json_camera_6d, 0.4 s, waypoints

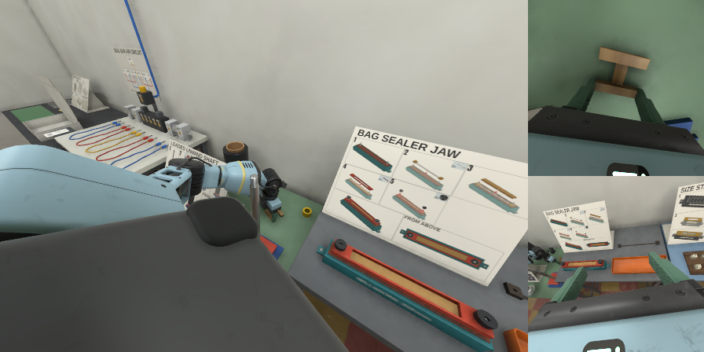R 454 170 -85, 34 -3 94, 91 25 -33, 110. L 24 176 820, -1 77 63, 49 56 -67, 70. Base. Head 54 39. Camera 670, 0 -78 -63
{"right": {"position": [0.454, 0.170, -0.085], "rotation": [0.229, -0.967, -0.114, 0.911, 0.254, -0.326], "gripper": 0.110}, "left": {"position": [0.024, 0.176, 0.820], "rotation": [0.870, -0.307, 0.386, 0.493, 0.556, -0.669], "gripper": 0.070}, "base": [0.000, 0.000, 0.000], "head": [0.941, 0.680]}

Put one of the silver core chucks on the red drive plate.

{"right": {"position": [0.454, 0.170, -0.085], "rotation": [0.229, -0.967, -0.114, 0.911, 0.254, -0.326], "gripper": 0.110}, "left": {"position": [0.025, 0.174, 0.819], "rotation": [0.870, -0.308, 0.385, 0.493, 0.557, -0.668], "gripper": 0.081}, "base": [0.000, 0.000, 0.000], "head": [0.941, 0.679]}
